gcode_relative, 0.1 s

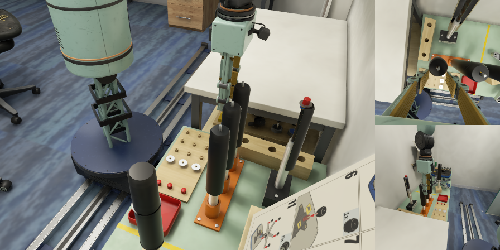R 222 -638 305, 0 0 -100, -78 -63 0, 60. Base. Camera -213 -1197 799, 36 67 -65, 88 -48 0

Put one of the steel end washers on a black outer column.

G91 G1 X-15.2 Y3.7 Z-18.1
